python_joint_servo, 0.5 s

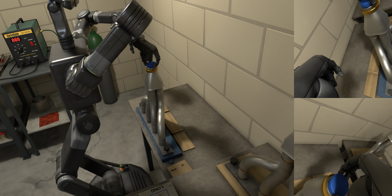R joints 133 19 -105 120 -79 98 -42, 346 -77 425, 0 1 -100, 70 -71 -1, 38, tips 16 19 124, 25 73 126, 6 70 125, -10 43 56, -22 42 51. L joints 134 68 -117 129 104 -56 13, 353 193 396, -3 0 -100, -69 72 2, 36, tips 15 -12 124, 15 -81 125, 6 -44 74, -10 -40 66, -21 -39 59. Torso joints 368. Base. Camera 69 -1062 876, 19 82 -53, 94 -31 -13
right.servo_j([2.330, 0.324, -1.834, 2.098, -1.370, 1.718, -0.738])
right.gripper.move(0.038)
right.move_thumb(0.016, 0.019, 0.124)
right.move_index(0.025, 0.073, 0.126)
right.move_middle(0.006, 0.070, 0.125)
right.move_ring(-0.010, 0.043, 0.056)
right.move_little(-0.022, 0.042, 0.051)
left.servo_j([2.334, 1.190, -2.040, 2.249, 1.810, -0.984, 0.232])
left.gripper.move(0.036)
left.move_thumb(0.015, -0.012, 0.124)
left.move_index(0.015, -0.081, 0.125)
left.move_middle(0.006, -0.044, 0.074)
left.move_ring(-0.010, -0.040, 0.066)
left.move_little(-0.021, -0.039, 0.059)
torso.move(0.368)
base.move(0.000, 0.000, 0.000)

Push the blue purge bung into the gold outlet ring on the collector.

right.servo_j([2.305, 0.316, -1.851, 2.115, -1.395, 1.700, -0.711])
right.gripper.move(0.023)
right.move_thumb(0.019, 0.056, 0.112)
right.move_index(0.021, 0.051, 0.120)
right.move_middle(0.005, 0.053, 0.119)
right.move_little(-0.021, 0.041, 0.052)
left.servo_j([2.334, 1.188, -2.040, 2.248, 1.811, -0.984, 0.232])
left.move_thumb(0.015, -0.011, 0.124)
left.move_index(0.015, -0.082, 0.125)
